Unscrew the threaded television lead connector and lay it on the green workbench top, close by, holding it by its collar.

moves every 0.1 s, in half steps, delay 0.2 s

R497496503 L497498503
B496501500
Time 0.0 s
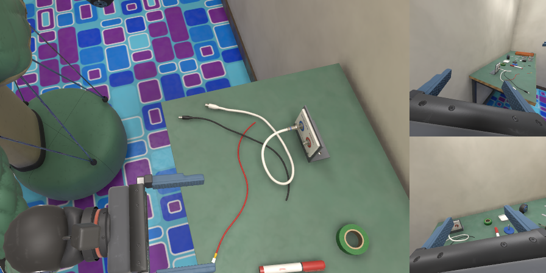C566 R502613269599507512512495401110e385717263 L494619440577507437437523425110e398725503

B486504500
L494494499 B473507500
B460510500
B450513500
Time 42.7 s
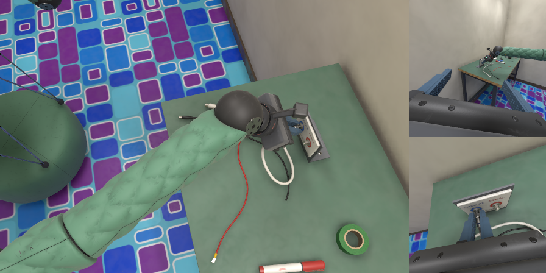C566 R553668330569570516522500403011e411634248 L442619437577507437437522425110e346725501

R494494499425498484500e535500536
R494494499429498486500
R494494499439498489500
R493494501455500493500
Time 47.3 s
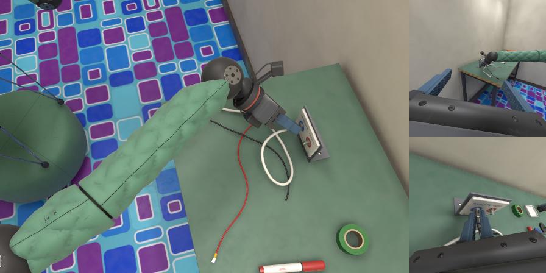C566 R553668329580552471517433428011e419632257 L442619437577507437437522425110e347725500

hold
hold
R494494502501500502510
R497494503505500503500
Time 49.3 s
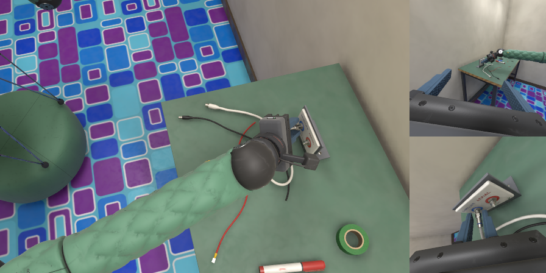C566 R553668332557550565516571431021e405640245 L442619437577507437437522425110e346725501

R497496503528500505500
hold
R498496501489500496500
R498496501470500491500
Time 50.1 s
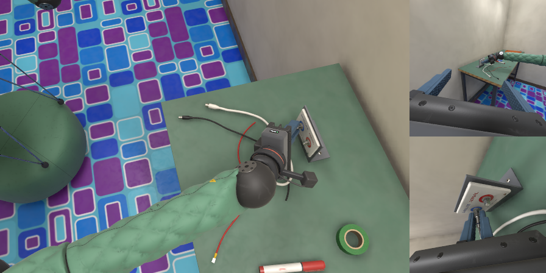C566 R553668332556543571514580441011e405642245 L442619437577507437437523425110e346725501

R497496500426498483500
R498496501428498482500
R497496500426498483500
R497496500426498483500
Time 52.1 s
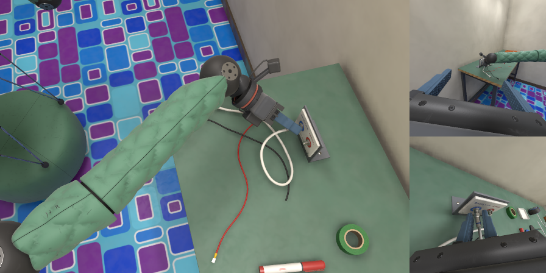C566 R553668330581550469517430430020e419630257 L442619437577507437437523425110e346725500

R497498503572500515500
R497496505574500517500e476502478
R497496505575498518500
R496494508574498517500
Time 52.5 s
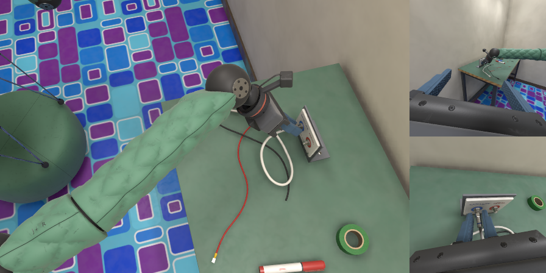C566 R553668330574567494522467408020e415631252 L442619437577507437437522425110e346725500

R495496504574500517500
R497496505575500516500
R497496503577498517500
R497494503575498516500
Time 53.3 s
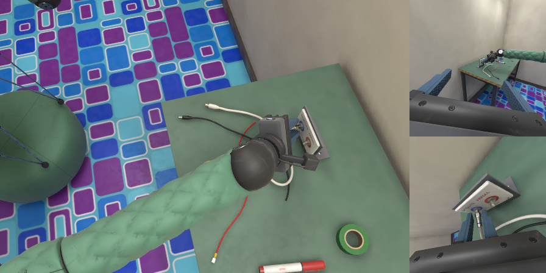C566 R553668332557551565517570431020e405639245 L442619437577507437437522425110e346725501

R495494504527500504500
hold
R497494500490500498500
R497496500468500493500
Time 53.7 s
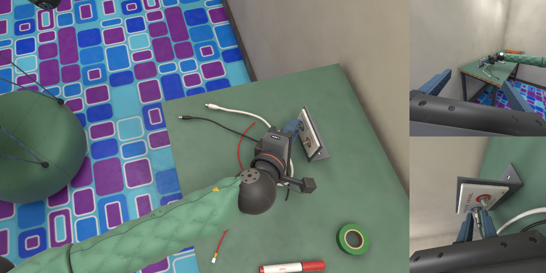C566 R553668332554530579510590459012e403648246 L442619437577507437437522425110e346725501

R497498500449500488500
R497498500432500484500
R497498500425498482500
R497496500428498482500
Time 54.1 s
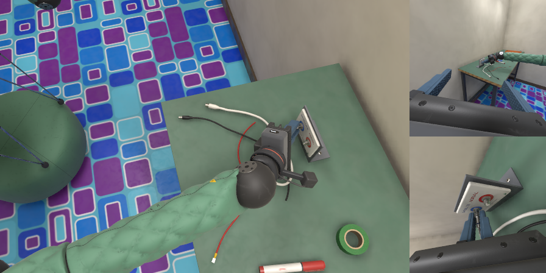C566 R553668332555542572514580442011e404642245 L442619437577507437437523425110e346725501

R497496500428498482500
R497496500426498483500
R497496500426498483500
R497494500426496483500
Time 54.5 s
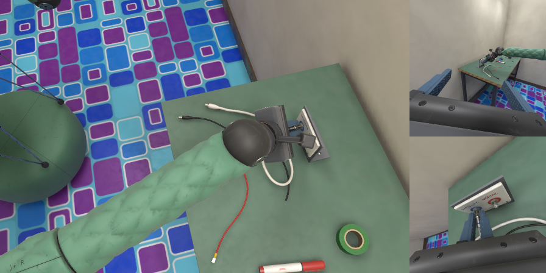C566 R553669331563566540521535409011e408631246 L442619437577507437437522425110e346725501

R497494500425496484500e535496533
R494494499423498483500
R494494499425498484500
R494492499429498486500e538500539
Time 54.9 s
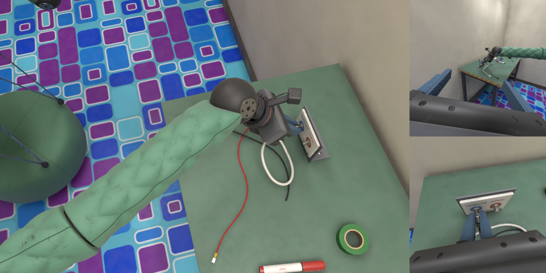C566 R553669330572569502523479405011e413629250 L442619437577507437437522425110e346725500

R493492501440500487500
R493492501458500490500
R493494501476500496500
hold
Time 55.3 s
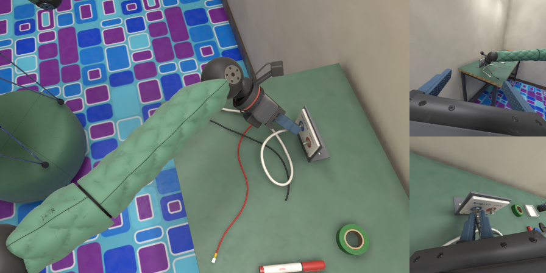C566 R553668329580552471517433428011e419629256 L442619437577507437437522425110e346725500

hold
R494494502500500500500
hold
R494494502500500500509
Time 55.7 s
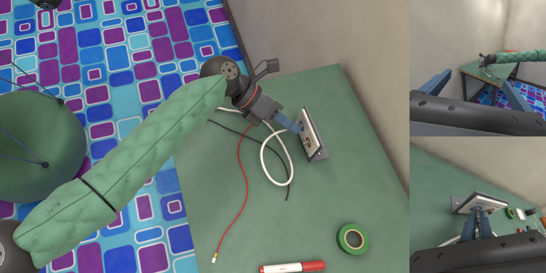C566 R553668329581547466516426435011e420629258 L442619437577507437437522425110e346725500

R495494504501500502500
R497494503504500502500
R500496503517500504500
R500500503532500507500
R498498501551500512500
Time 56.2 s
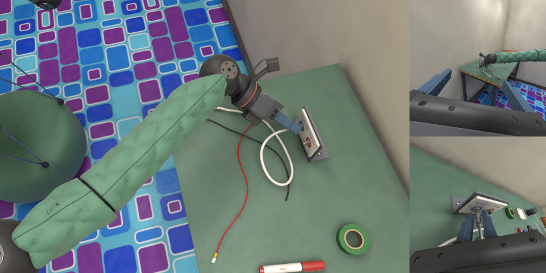C566 R553668330581548467516427434020e420629257 L442619437577507437437522425110e346725501

R496498501567500515500
R495496504574500517500e479500478
R497496505575500516500
R498496507574498517500
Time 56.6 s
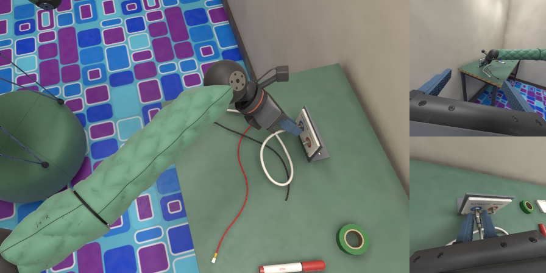C566 R553668330576563486521455413020e416629253 L442619437577507437437522425110e346725500

R497496505577498517500
R497494505575500516500
R495494504574500517500
R497494503574498517500
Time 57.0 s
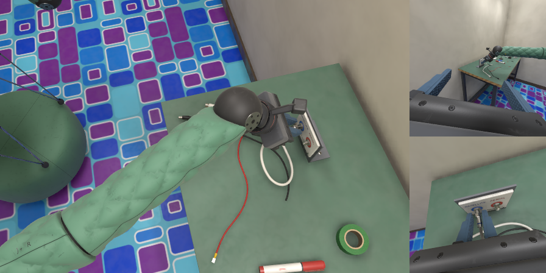C566 R553669331567571523524509403020e411630248 L442619437577507437437522425110e346725501

R498494504575498516500
R498494504575500516500
R498494504572500515500
R498494504560500513500
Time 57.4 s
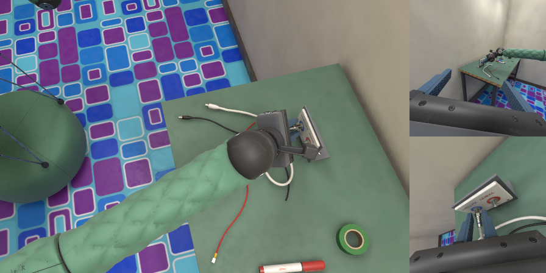C566 R553668331558557558519560422020e406635245 L442619437577507437437522425110e346725501

R497496503543500508488
R497494503527500504500
hold
R497496503490500498500
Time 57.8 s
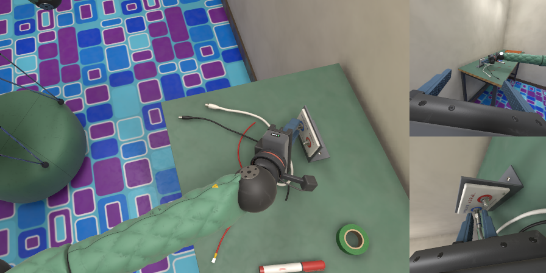C566 R553668332554533578511589455020e404646245 L442619437577507437437522425110e346725501

R496496501468500493500
R496498501449500488500
R496498501433498485500
R497498500425498482500
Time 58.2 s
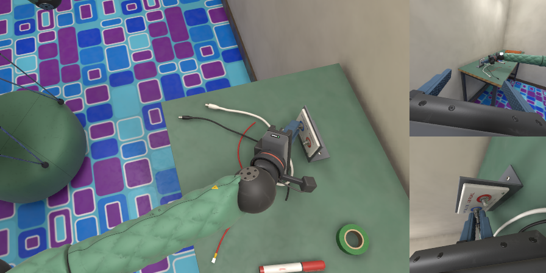C566 R553668331555536576512586450011e404644245 L442619437577507437437523425110e346725501

R497498500425498482500
R497498500425498482500
R497496500425496482500
R497496500423500483500e533482527
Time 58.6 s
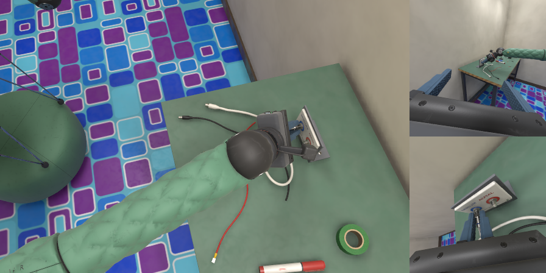C566 R553668331561562549520548415011e407632245 L442619437577507437437522425110e346725501

R497496500423502483500
R496496498423502483500
R496494498421500483500
R496494498422500484500
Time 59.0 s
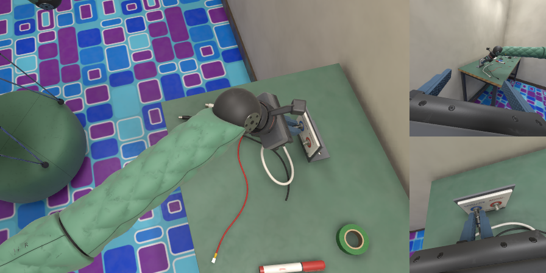C566 R553669330570570514524495403011e412628248 L442619437577507437437522425110e346725500

R496494498425500484500e540502542
R497494500438500484500
R498492501456500487500
R497494500476500494500
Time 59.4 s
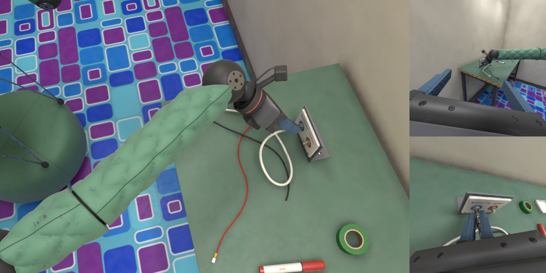C566 R552668329578558477520442421011e418627255 L442619437577507437437522425110e346725500

R497494500490500498500
hold
hold
R493496501
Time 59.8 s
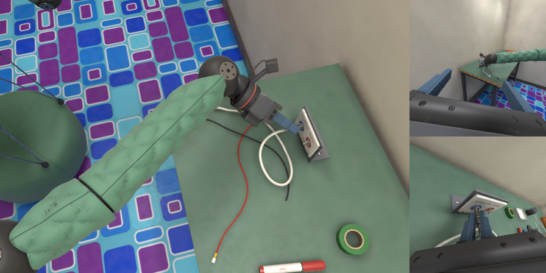C566 R552668329581547466516426435011e420628257 L442619437577507437437522425110e346725500

R487496500
R482496497
R478496495501500502500
R474500493513496510500
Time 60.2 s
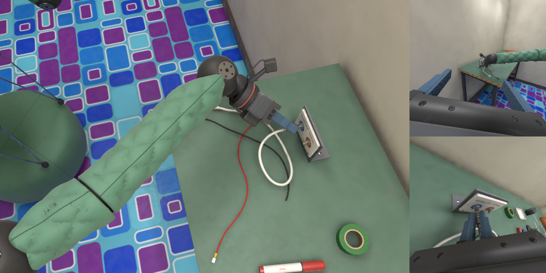C566 R551668329581547466516426435011e420628257 L442619437577507437437522425110e346725500

R470506491528488521500
R463508487538482531500
R456510485545480535500
R453508484549478537500e454484457
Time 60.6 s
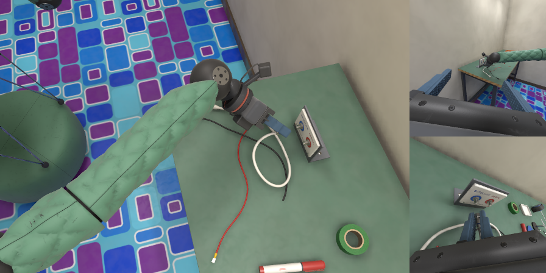C566 R546669328578556474524434429011e415627251 L442619437577507437437522425110e346725500

R453508487549478537500e461486465
R455506490549478537500e467492473
R458510490546478537500e478500482
R468514493533484524500
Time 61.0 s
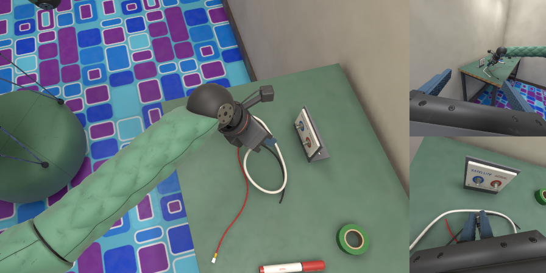C566 R537672324562578507549469418011e405623241 L442619437577507437437523425110e346725501

R476520494519492513500
R486524499
R494520499
R497514500
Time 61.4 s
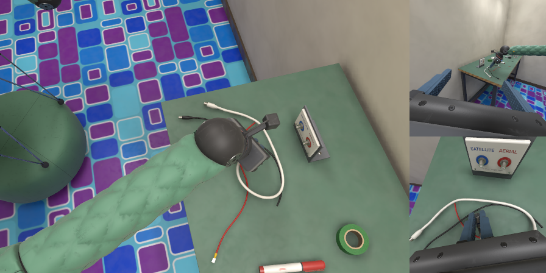C566 R531676322544584533561499421011e399623237 L442619437577507437437522425110e346725501

R497508500
R498504501
R498502501
hold
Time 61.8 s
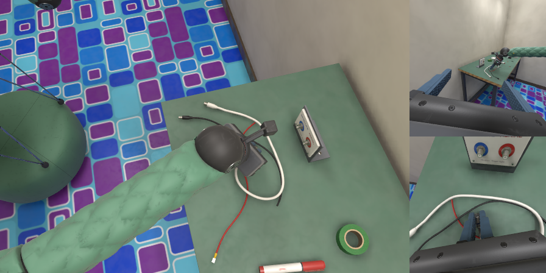C566 R530680322543584533561500421011e399624237 L442619437577507437437522425110e346725501

hold
R499496498500500500511
R500496497
hold
R500494500
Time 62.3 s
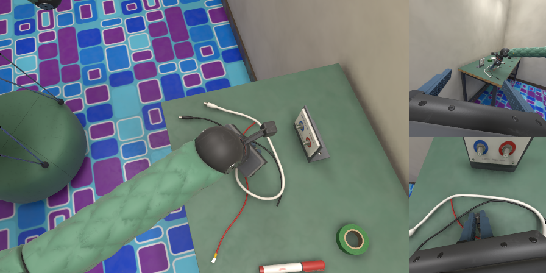C566 R530681322543584533561500421011e399624237 L442619437577507437437522425110e346725501

R497484500
R494472499
R489456496
R484442490500500500528
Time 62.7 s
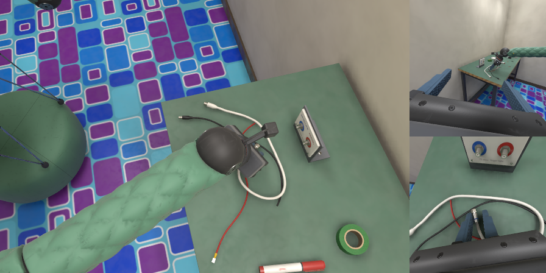C566 R531680321543584533561500421022e399624237 L442619437577507437437522425110e346725501

R471432480
R459432472
R454438470
R459446472
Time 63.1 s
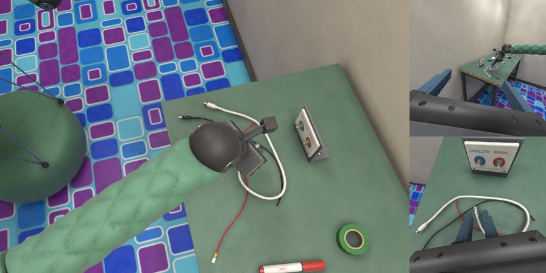C566 R527670319543584533561500421023e395621234 L442619437577507437437522425110e346725501

R468460480
R476470484
R485482492
hold
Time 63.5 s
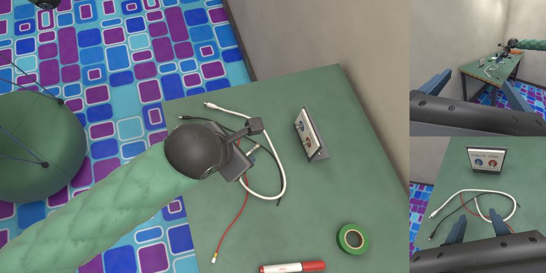C566 R519659313544584533561500421050e387617229 L442619437577507437437523425110e346725501

hold
hold
hold
hold
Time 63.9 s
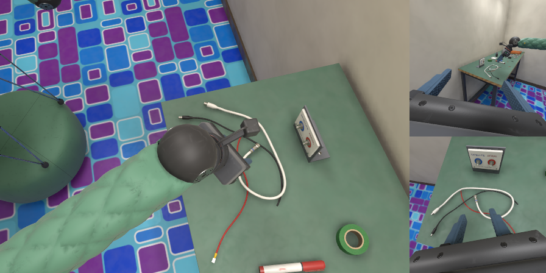C566 R518657311543584533561500421050e386617228 L442619437577507437437522425110e346725501

hold
hold
hold
hold
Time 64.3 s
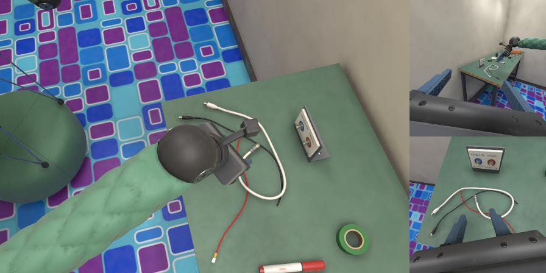C566 R518657311543584533561500421050e385617228 L442619437577507437437522425110e346725501

hold
hold
hold
hold
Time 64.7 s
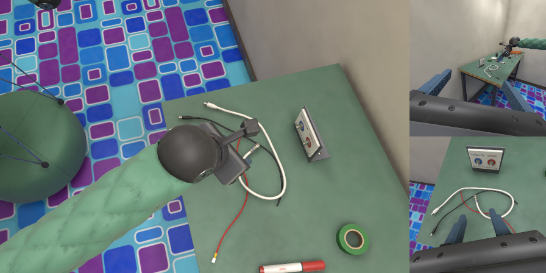C566 R518657311543584533561500421050e385617228 L442619437577507437437522425110e346725501

done
